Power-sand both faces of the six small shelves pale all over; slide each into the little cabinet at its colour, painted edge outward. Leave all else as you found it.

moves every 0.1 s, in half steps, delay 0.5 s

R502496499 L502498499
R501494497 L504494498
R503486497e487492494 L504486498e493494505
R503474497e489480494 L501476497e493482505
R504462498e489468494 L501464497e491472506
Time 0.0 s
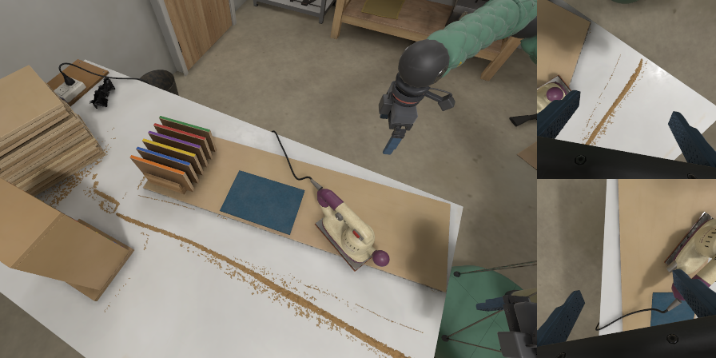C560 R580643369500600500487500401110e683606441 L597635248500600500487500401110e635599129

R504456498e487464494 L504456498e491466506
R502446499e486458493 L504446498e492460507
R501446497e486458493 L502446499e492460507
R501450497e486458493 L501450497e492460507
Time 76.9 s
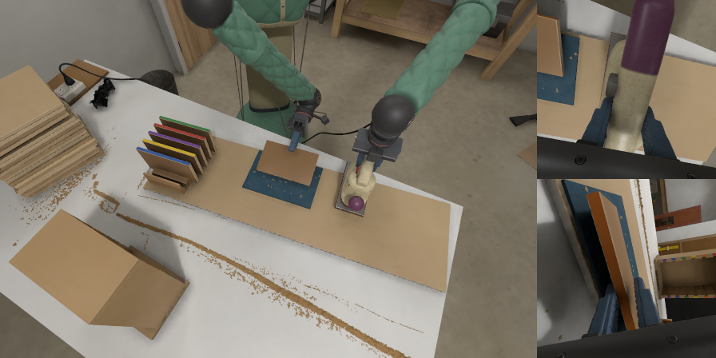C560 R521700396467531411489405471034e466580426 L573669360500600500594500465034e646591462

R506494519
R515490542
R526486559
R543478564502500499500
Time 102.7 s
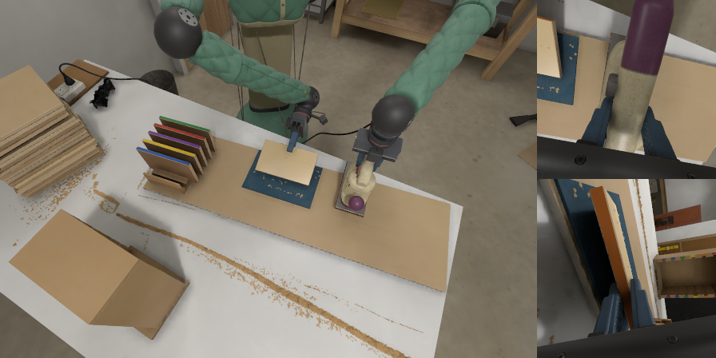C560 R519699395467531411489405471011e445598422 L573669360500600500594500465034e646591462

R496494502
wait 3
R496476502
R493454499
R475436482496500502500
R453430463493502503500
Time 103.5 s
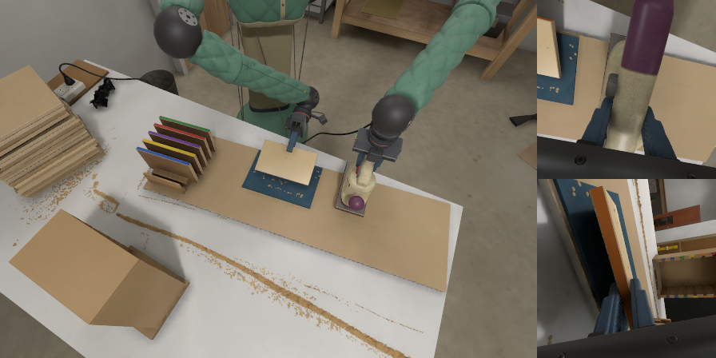C560 R519699395467531411489405471011e445598422 L573669360500600500594500465034e646591462

R430430440491504504500
R416438426489506505500
R408440421487506505500
R407440419485504506500
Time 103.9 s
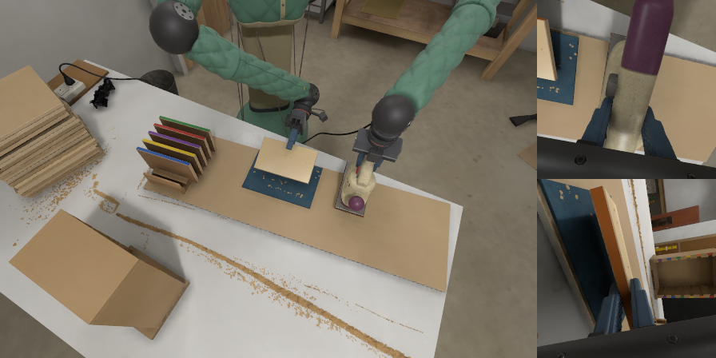C560 R518694394467531411489405471011e443594422 L573669360500600500594500465034e646591462

R408440421485504506500
R407438419487506505500e421498513
R411440424487506505500e408522513
R405440420487506505500e405528517
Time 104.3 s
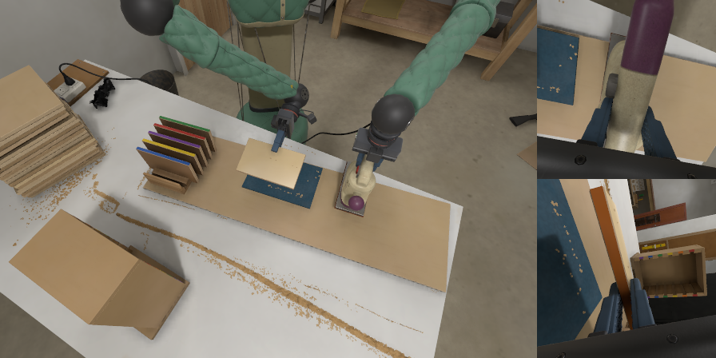C560 R500679378463523410492403479011e428579424 L573669360500600500594500465034e646591462

R408440423487504505500e419524518
R411442424487504505500e428526519
R420448431487504505500e450518514
R431454442489504505500
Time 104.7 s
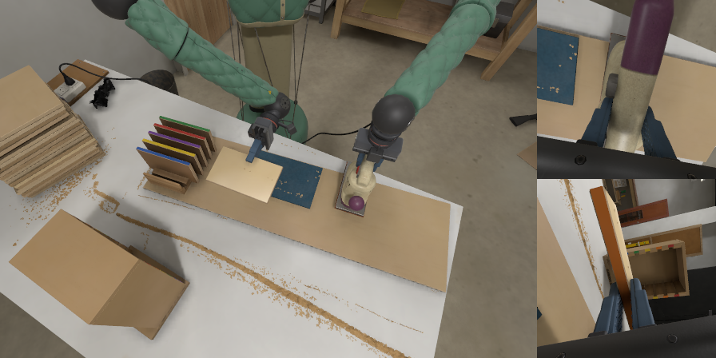C560 R481667361459513410495401488011e410575427 L573669360500600500594500465034e646591462

R455464462493502503500
R472478479
R488486492 L499486503
R496494500498500501500
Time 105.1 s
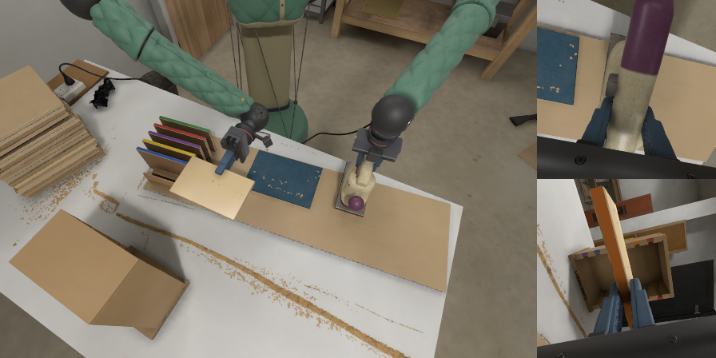C560 R463656344456504410498400497011e393576432 L573669360500600500594500465034e646591462

hold
hold
R484496498e494534496
R467496492498502501500e474546504
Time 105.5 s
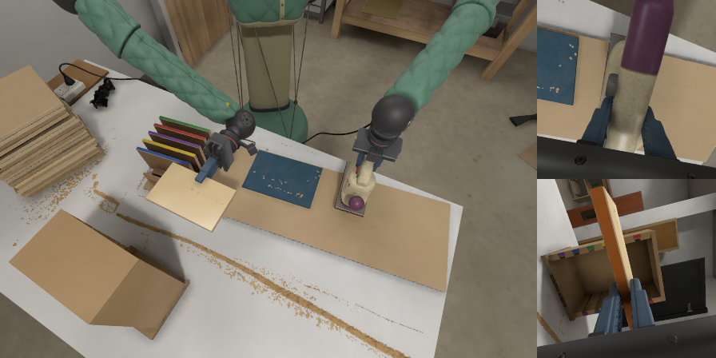C560 R456651337455501411500400499011e389574434 L573669360500600500594500465034e646591462

R439500482e465538510
R420502474497504499500
R408498466
R410502465498504501500
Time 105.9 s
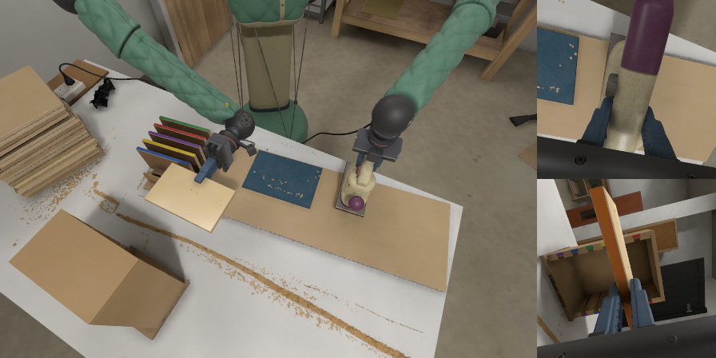C560 R455651337455500411500400500011e388576434 L573669360500600500594500465034e646591462

R430500466e473542509
R447502465500502500500e482552503
R465502467
R479500470
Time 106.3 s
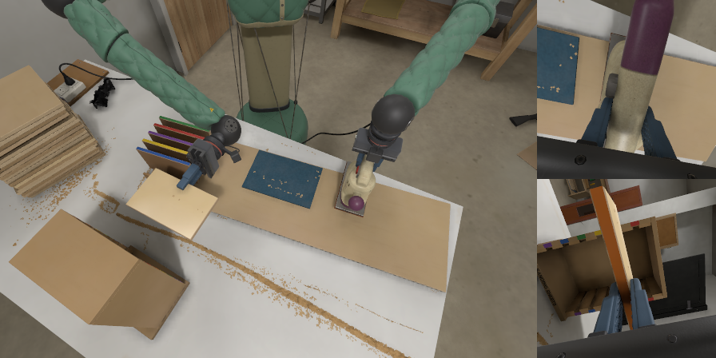C560 R443652332453500412500400500011e380579437 L573669360500600500594500465034e646591462

R489498483
R495498493
hold
hold
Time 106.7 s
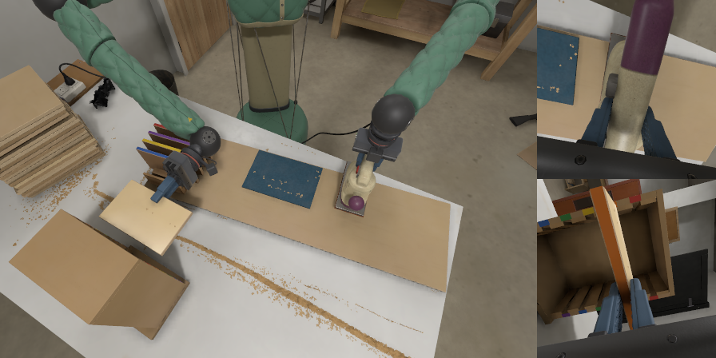C560 R428654323452500412500400500011e371585441 L573669360500600500594500465034e646591463

hold
hold
hold
hold
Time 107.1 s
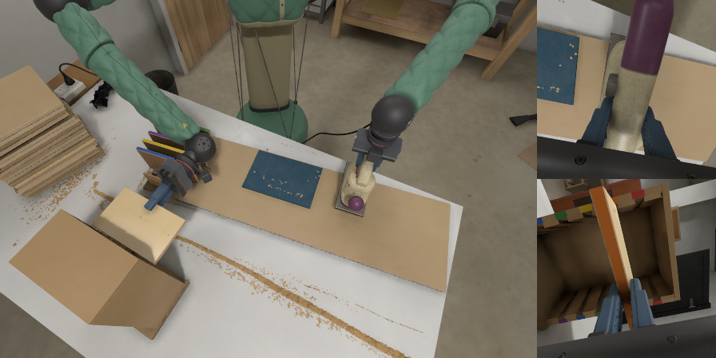C560 R426654320452500412500400500011e372585441 L573669360500600500594500465034e646591462

R502496504
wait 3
R498494501
R497494497
R495494493
R493496494
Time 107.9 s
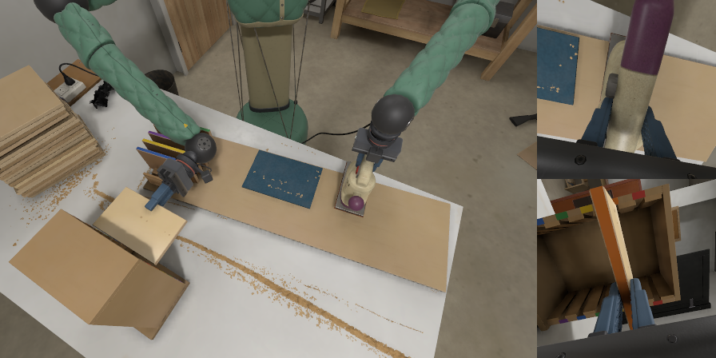C560 R427654320452500412500400500011e372586441 L573669360500600500594500465034e646591462

R493496494
R492494490498502501500
R500496504 L499488503
hold
hold
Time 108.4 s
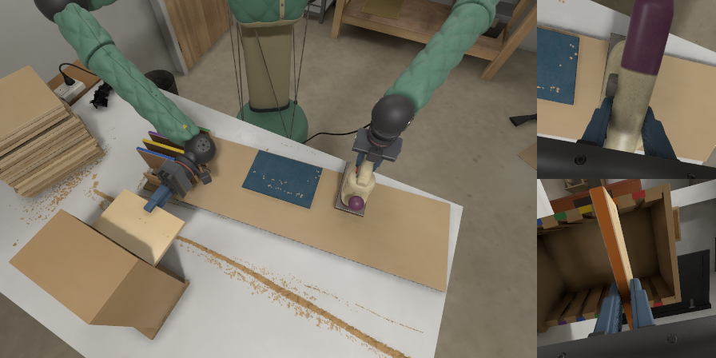C560 R426654319452500412500400500011e372586441 L573669360500600500594500465034e646591462

hold
R500492504
hold
R500494504
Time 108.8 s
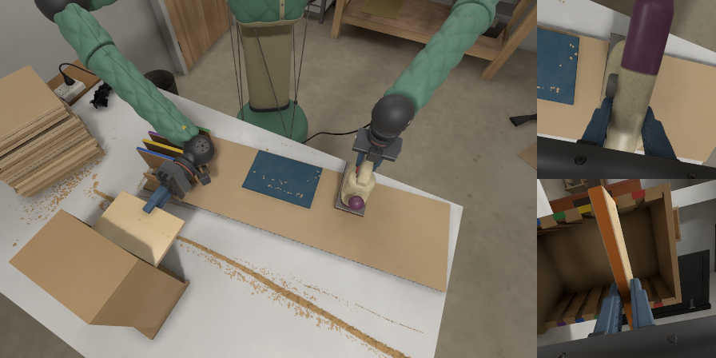C560 R426655319452500412500400500011e372586440 L572669360500600500594500465034e646591462

R501492508
R504490509500500500500
R503490507
hold
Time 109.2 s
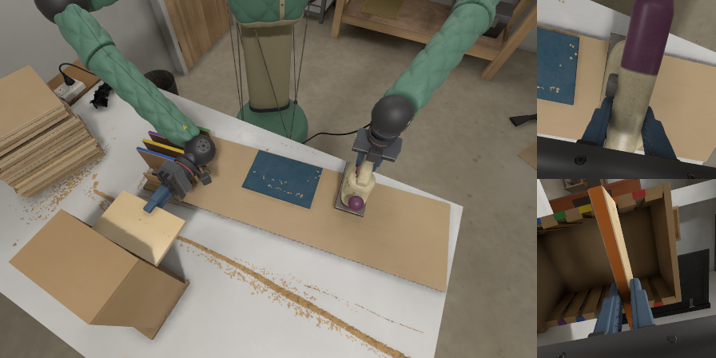C560 R426654319452500413500400501011e372586440 L572669360500600500594500465034e646591462

hold
hold
R498496501
R497496497
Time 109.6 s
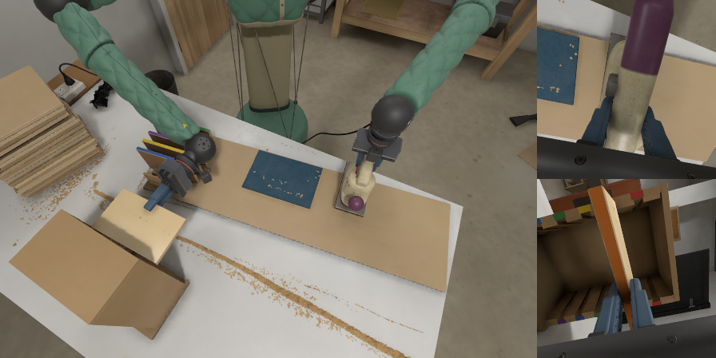C560 R427653320452500413500400500011e372585441 L572669360500600500594500465034e646591462

R493494494
R493494494
R493494494
R495494493
R500494504
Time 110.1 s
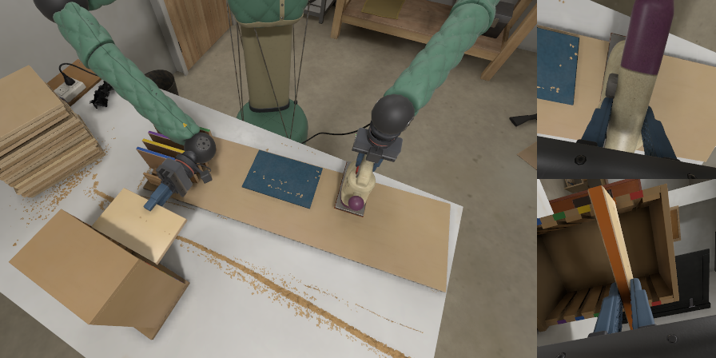C560 R426654319452500413500400500011e372585441 L573669360500600500594500465034e646591462

hold
hold
hold
L500486504
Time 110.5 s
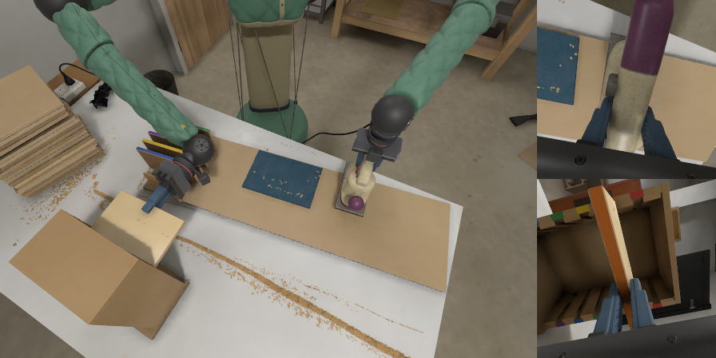C560 R425653318452500412500400500011e372586441 L572669360500600500594500465034e646591462

hold
R499494503
R497496499
R496496495
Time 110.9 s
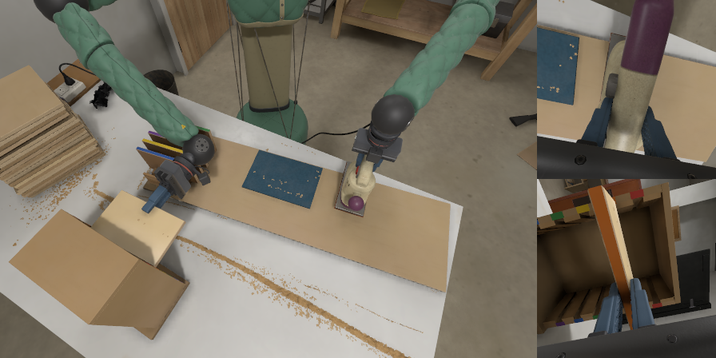C560 R426654318452500413500400500011e372586441 L573669360500600500594500465034e646591462

R493496492
R500496504
hold
hold
